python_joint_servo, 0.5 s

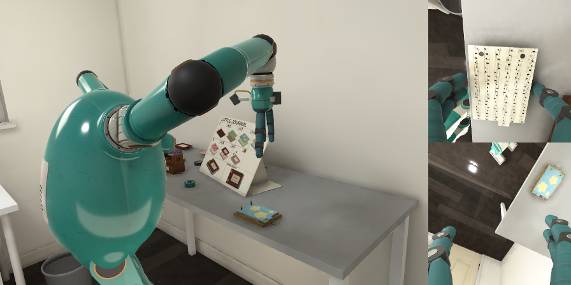R joints 89 110 -57 121 117 -99 -9, 310 -384 325, 1 0 -100, 68 73 1, 126, tips 0 -75 146, 12 74 147, -12 74 147. L joints 68 119 -109 115 -82 41 17, 184 558 25, -5 -2 -100, 96 26 -5, 98, tips 0 59 145, 12 -56 147, -12 -57 147. Torso joints 478. Base. Camera -166 -1067 539, 43 87 -24, 89 -45 -6
right.servo_j([1.554, 1.914, -0.994, 2.115, 2.044, -1.730, -0.165])
right.gripper.move(0.126)
right.move_thumb(0.000, -0.075, 0.146)
right.move_index(0.012, 0.074, 0.147)
right.move_middle(-0.012, 0.074, 0.147)
left.servo_j([1.180, 2.084, -1.907, 2.008, -1.429, 0.723, 0.300])
left.gripper.move(0.098)
left.move_thumb(0.000, 0.059, 0.145)
left.move_index(0.012, -0.056, 0.147)
left.move_middle(-0.012, -0.057, 0.147)
torso.move(0.478)
base.move(0.000, 0.000, 0.000)

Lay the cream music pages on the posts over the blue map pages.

left.servo_j([1.180, 2.085, -1.906, 2.009, -1.430, 0.724, 0.301])
left.gripper.move(0.072)
left.move_thumb(0.000, 0.046, 0.145)
left.move_index(0.012, -0.046, 0.147)
left.move_middle(-0.012, -0.046, 0.147)
